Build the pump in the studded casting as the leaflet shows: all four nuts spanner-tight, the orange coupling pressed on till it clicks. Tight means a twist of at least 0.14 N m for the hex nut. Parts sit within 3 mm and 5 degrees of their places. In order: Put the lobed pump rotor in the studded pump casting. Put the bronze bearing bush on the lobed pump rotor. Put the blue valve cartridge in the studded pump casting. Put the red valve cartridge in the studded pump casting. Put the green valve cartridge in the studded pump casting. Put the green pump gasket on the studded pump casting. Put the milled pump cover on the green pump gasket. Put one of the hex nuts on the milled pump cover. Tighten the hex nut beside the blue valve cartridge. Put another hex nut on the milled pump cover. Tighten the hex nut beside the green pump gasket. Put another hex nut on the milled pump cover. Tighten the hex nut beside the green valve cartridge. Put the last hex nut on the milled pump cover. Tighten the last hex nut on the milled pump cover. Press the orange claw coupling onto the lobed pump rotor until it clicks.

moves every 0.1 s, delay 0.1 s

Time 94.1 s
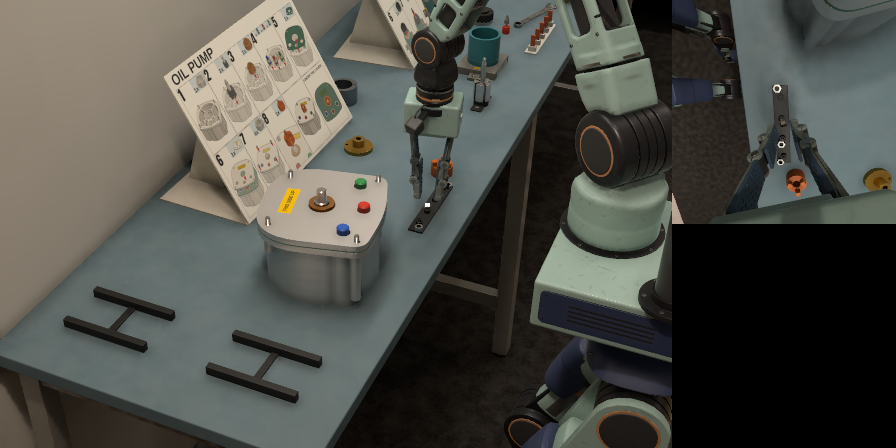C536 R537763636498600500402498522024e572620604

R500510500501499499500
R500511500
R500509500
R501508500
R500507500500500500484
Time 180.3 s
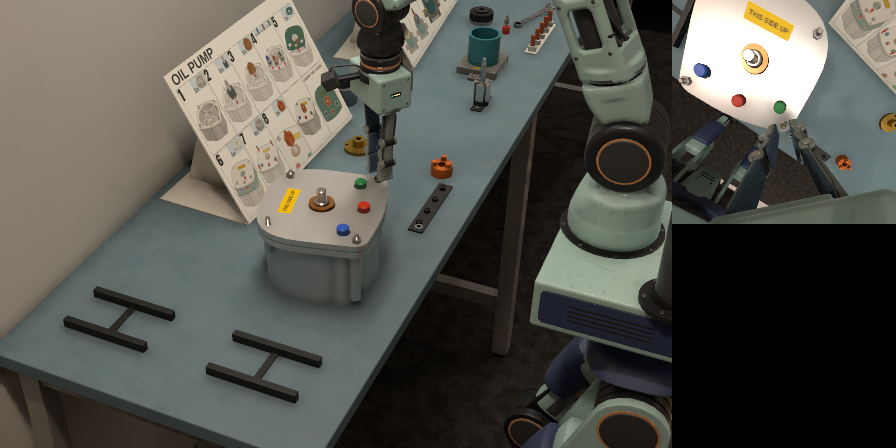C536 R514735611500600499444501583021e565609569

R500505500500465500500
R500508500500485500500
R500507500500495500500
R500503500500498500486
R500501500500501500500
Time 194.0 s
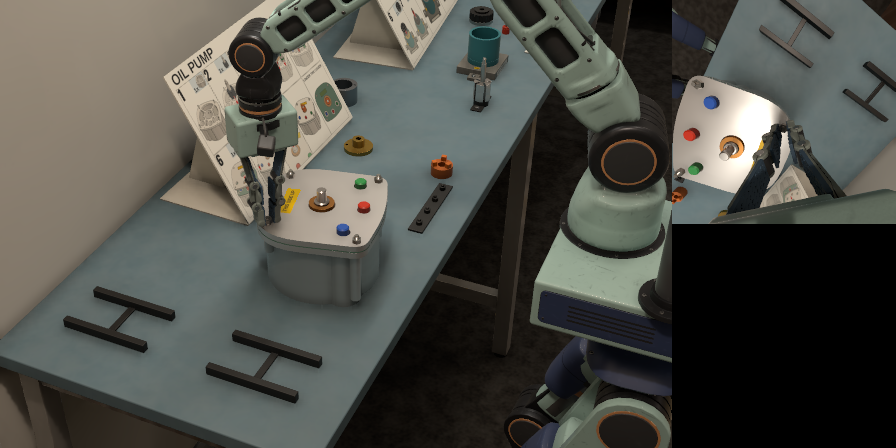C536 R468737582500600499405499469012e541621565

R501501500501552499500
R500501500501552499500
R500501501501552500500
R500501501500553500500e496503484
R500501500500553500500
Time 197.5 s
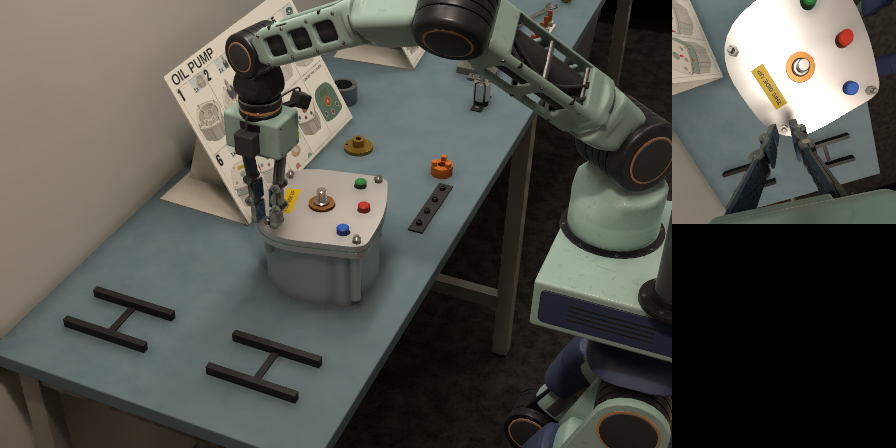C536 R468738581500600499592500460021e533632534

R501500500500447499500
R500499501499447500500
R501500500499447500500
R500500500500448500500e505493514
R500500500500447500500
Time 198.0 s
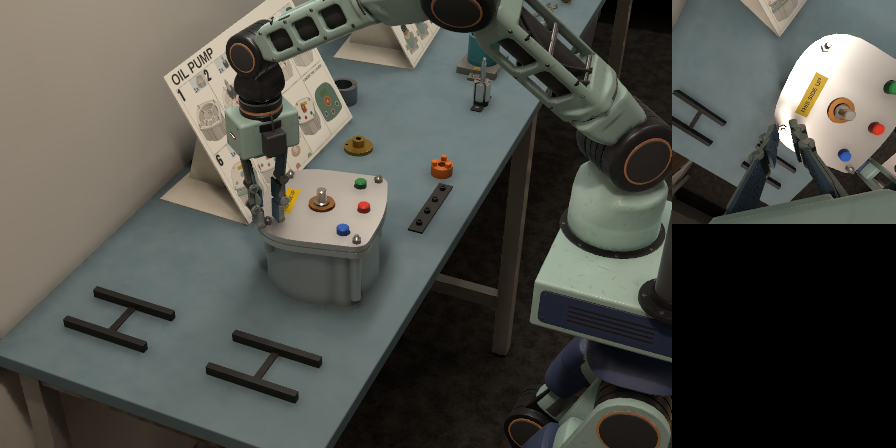C536 R469738582500600499583500556021e535627542

R500500501499446500500
R501500501499447500500e503495514
R500499501500447500500
R500500500500447500500
R499500501500447500500
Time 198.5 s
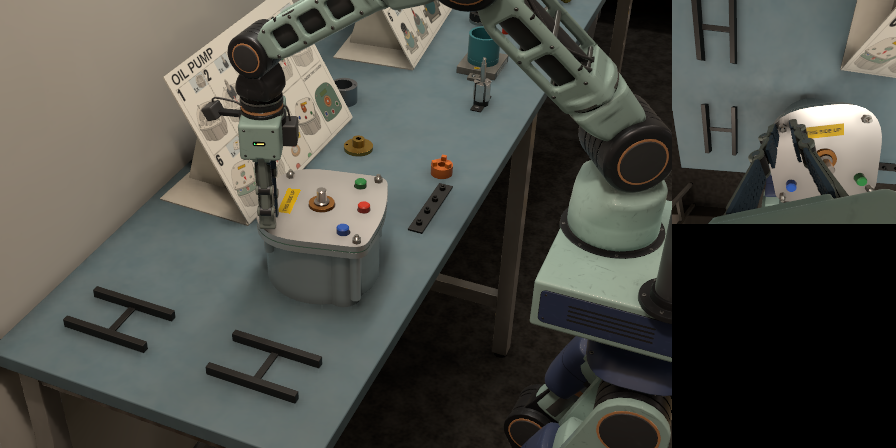C536 R469738582500600500497500600021e538623550

R499500501500446500500
R499500500500447499500
R500500500499448499500e502499512
R499500500499447500500
R499500500499447500500
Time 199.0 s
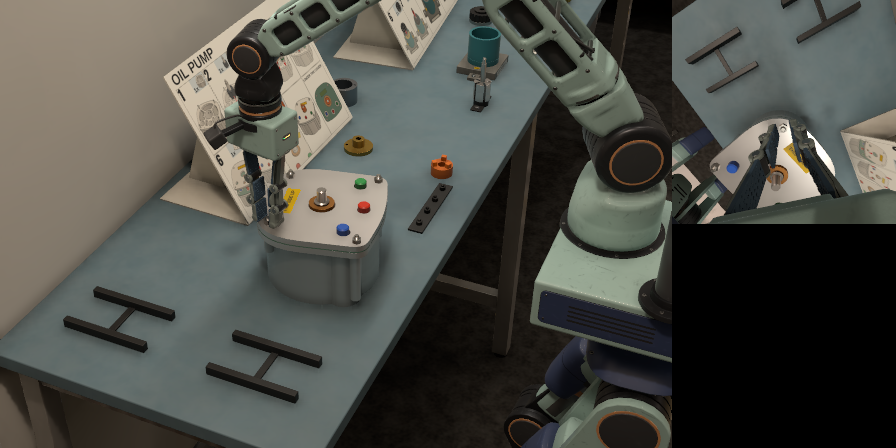C536 R469738582501600500414501552021e539622558

R499500500500447500500
R500500500500447500500
R500500499499446500500
R500500500499447500500e503500512
R499500500499447500500
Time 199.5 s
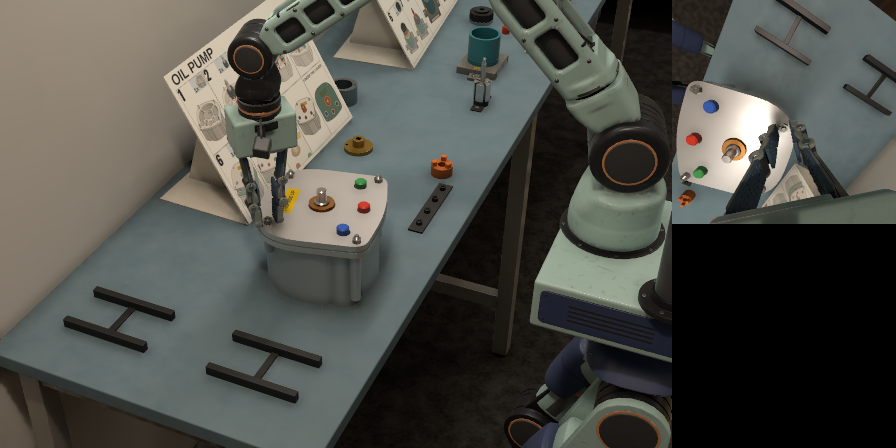C536 R468737582500600500410500456021e541621566

R500500499500449500500
R500500500500466501500
R500500499499484501486
R500500499500497500500
R500500500500503500500
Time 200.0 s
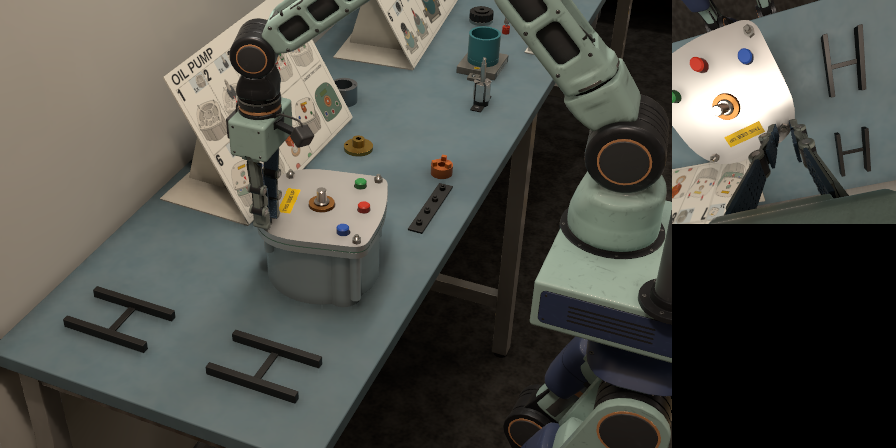C536 R468737582500600499461499408021e542621571

hold
hold
hold
hold
R500500501500523500500
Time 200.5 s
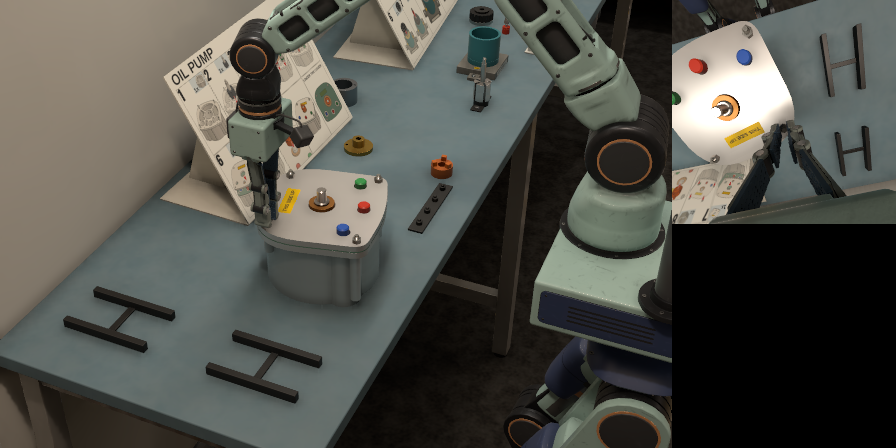C536 R468737582500600499459499409012e542621571

R500500501500546499500
R500500501500556499500e495500483
R500500501501556500500
R500500501501555500500
R500500501501555500500
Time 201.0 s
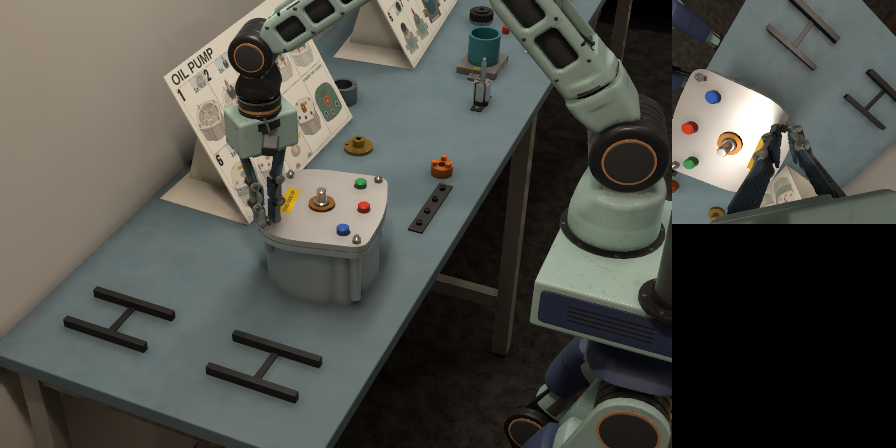C536 R468737582500600499407499462012e541621565

R500500501501556500500
R500500501501555499500
R500500501501555499500
R500500501501556500500e496503482
R500500501501556500500
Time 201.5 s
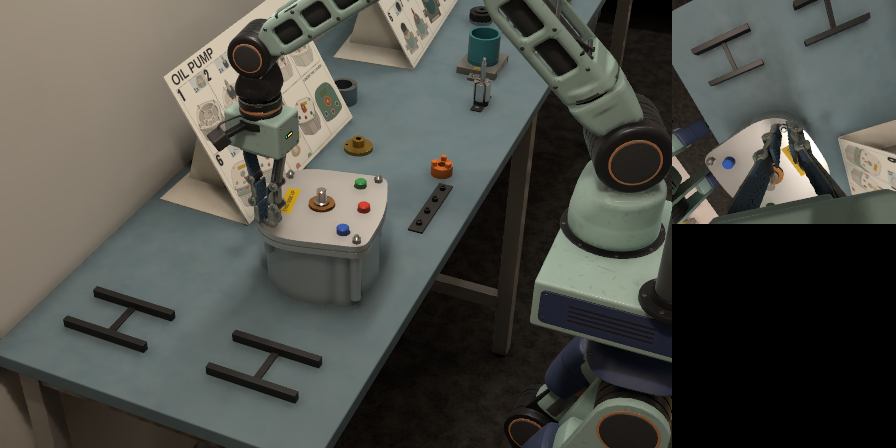C536 R469738582500600499420501560012e539622558

R500500500501555500500
R500500500501555500500
R500500500501556500500
R500500501501555500500e495506481
R500500501501555500500
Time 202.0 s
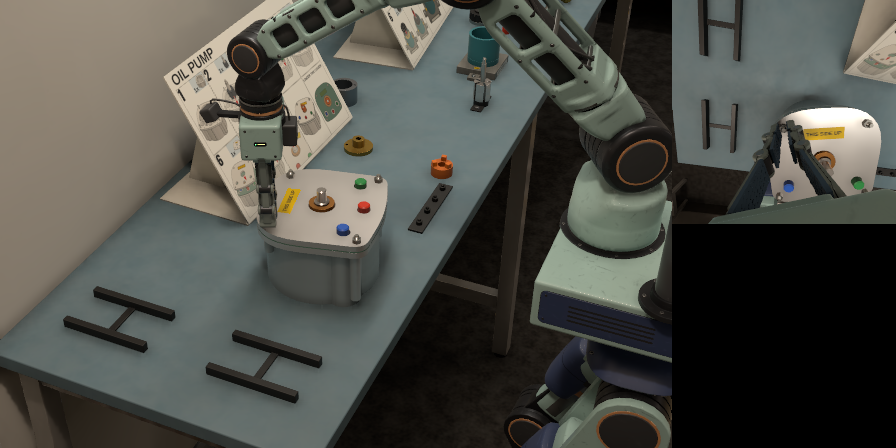C536 R469738582500600499512501599012e537624550

R500500500501556500500
R499500500501556500500
R499500501501556500500
R499500501501552500500e494510482
R500500501501532500500
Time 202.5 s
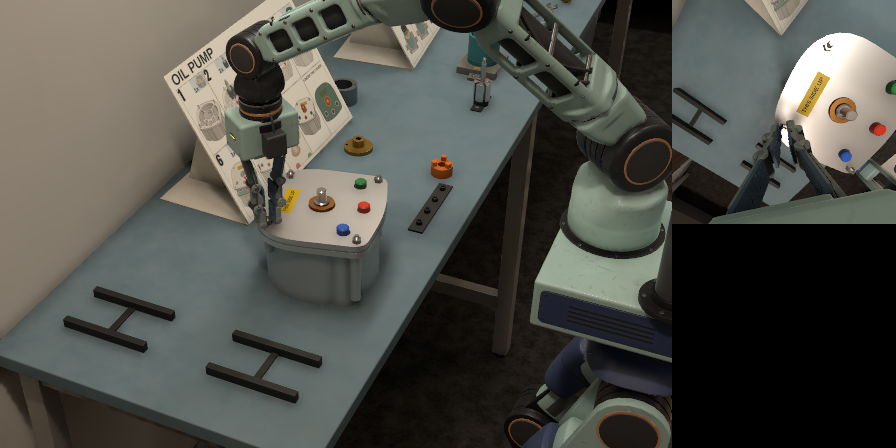C536 R469738581500600499592500539012e535627541

hold
R500500501
hold
R500500501500500500510
R500500501500500500509
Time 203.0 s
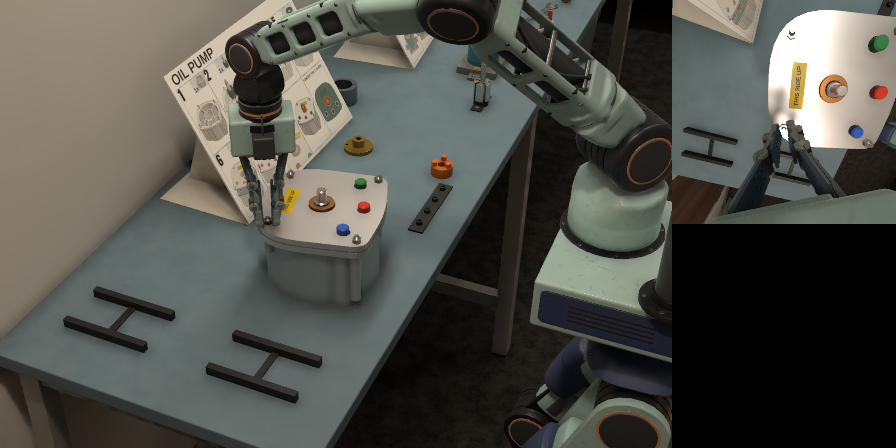C536 R468738581500600499599500512012e534629537

R500499500
R500500499
R500501499500496500500
R501501500500477499500
R501500501500456499500
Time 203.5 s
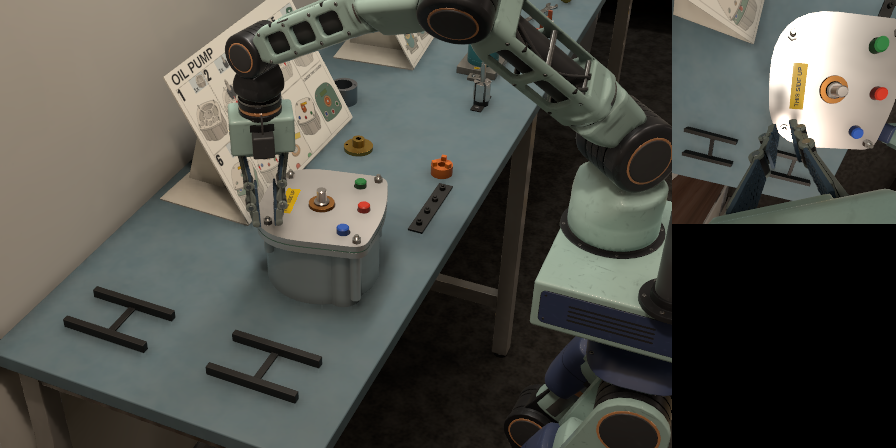C536 R468738581500600499599500514021e534629538

R501500501500447500500
R501500501499445500500e505492515
R500500500499445500500
R499500500499445500500
R500500501500444500500
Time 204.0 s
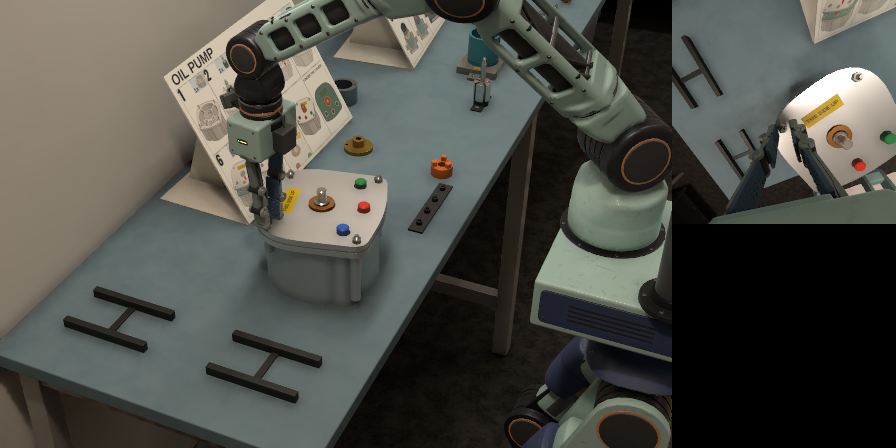C536 R469738582500600499548500588021e536625546

R500499501500445500500
R500500500500445500500e504497513
R500500500499444500500
R500500500499445500500
R499500501500444500500
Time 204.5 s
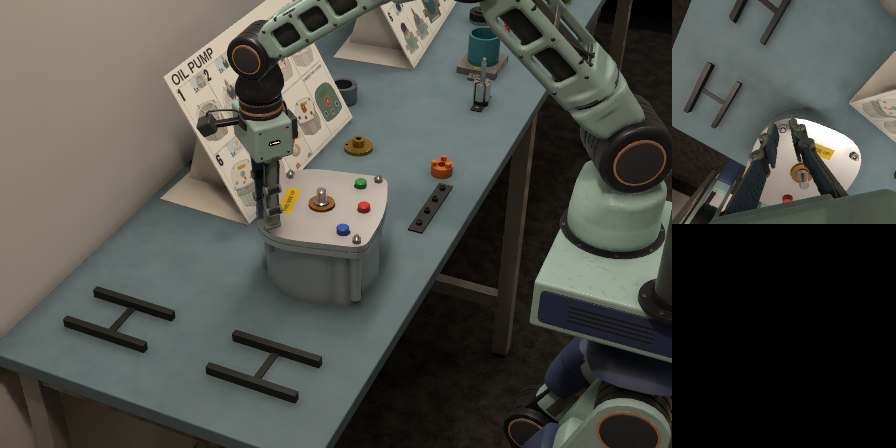C536 R469738582500600500448500586021e539623554

R499500501500444500500
R499500500499446500500e502498512
R499499500499445500500
R500500500500444500500
R500500500500445500500
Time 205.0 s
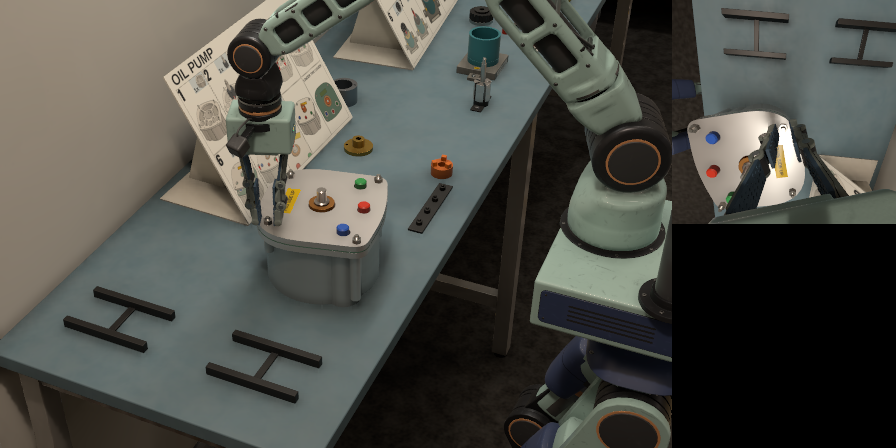C536 R468738582500600499400500499021e540622562

R500500499500446500500
R499500499499445500500
R500500499499447500500e502501512
R500500500500465500500
R500500499500483500486
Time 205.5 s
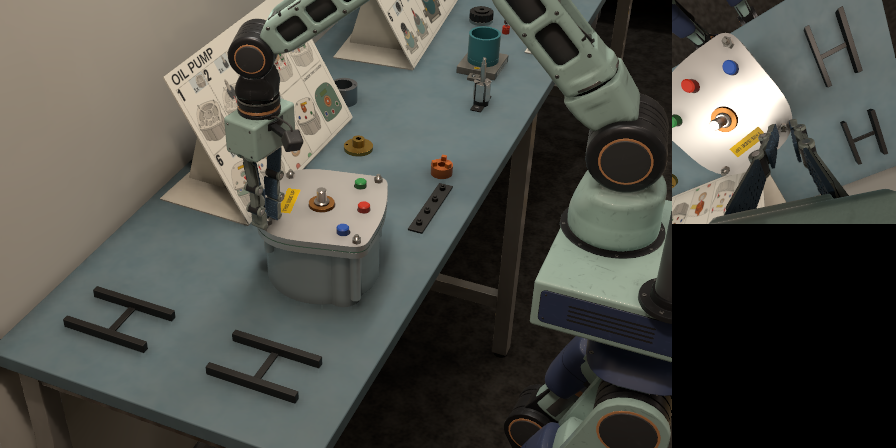C536 R468738582500600499449500414021e542622570

R500500500500497500500
R500501501500503500500
hold
hold
hold
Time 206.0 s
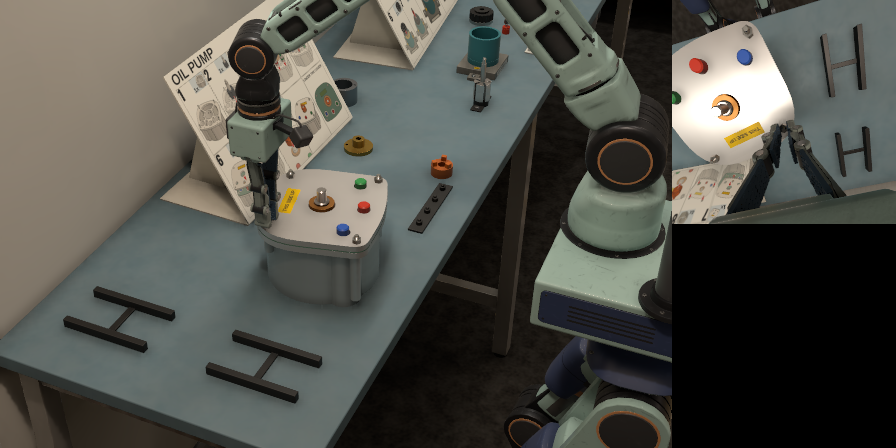C536 R468737582500600500459500409012e542622571

hold
R500500501500523500500
R500500501500547500500
R500500501500556500500
R500500501501556500500
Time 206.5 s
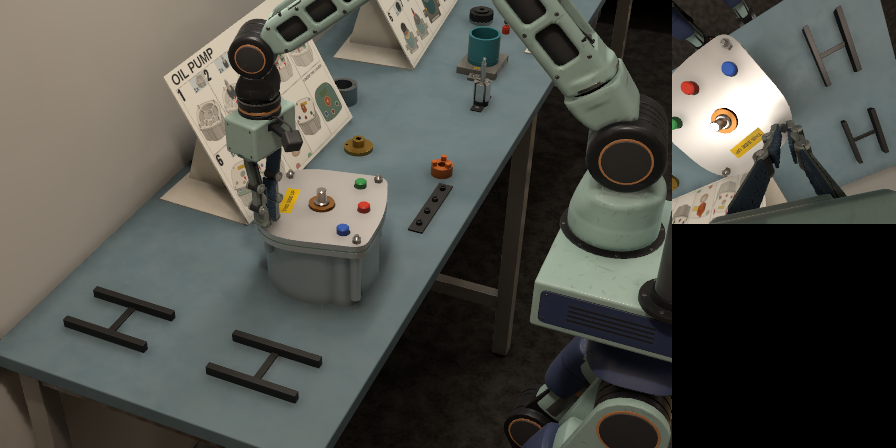C536 R468738582500600499431499427012e541621569

R500500501501555500500e496501483
R500500501501555500500
R500500501501556500500
R500500501501555500500
R500500500501555499500
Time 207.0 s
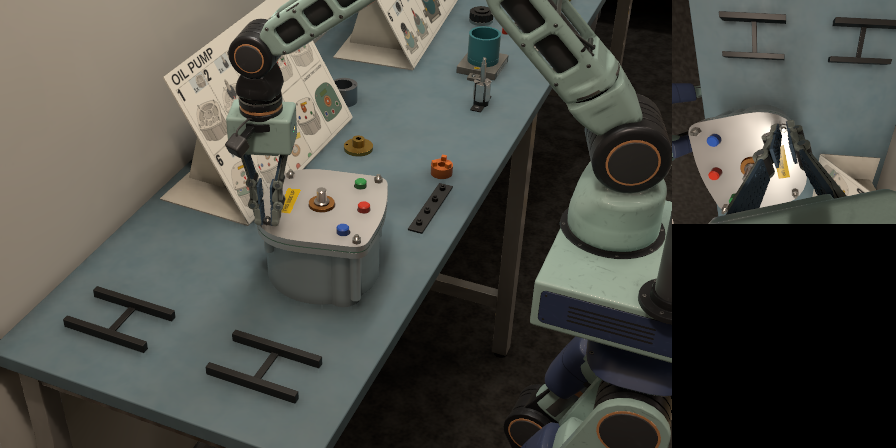C536 R469738582500600499403500523012e540622561

R500500500501555499500e495503482
R500500500501557500500
R500500500501557500500
R500500500501556500500
R500500500501555500500e496505482
